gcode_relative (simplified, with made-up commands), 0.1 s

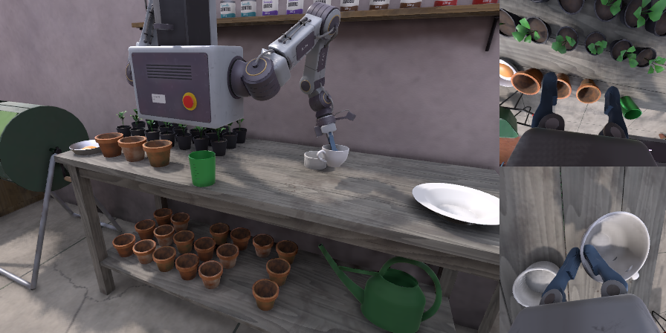R 278 -393 899, -19 -40 -90, -91 -26 31, 2. L 260 321 1073, 0 0 -100, 0 -100 0, 72. Base. Camera -698 -571 1223, 82 43 -38, 46 -89 0

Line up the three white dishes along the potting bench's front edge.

T1 G91 G1 X-18.1 Y15.2 Z-3.4 A-0.4 B-0.1 C-4.4 S0.0
